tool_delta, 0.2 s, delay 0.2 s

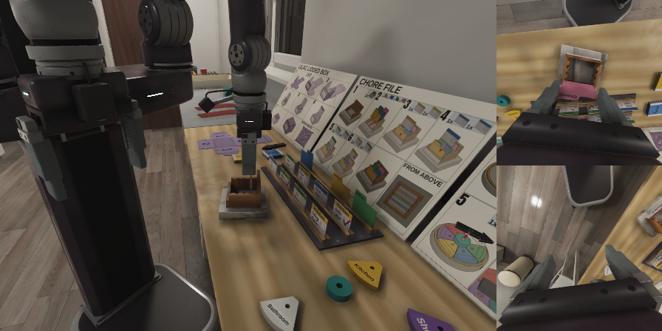R -193 161 309, 0 100 0, 62 0 79, 94. L 2 257 543, 0 100 0, 0 0 100, 70. Base. Camera 1140, 0 44 90, 100 0 0

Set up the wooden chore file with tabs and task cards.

R500500500500500500500 L500502512501499501494 B500500500
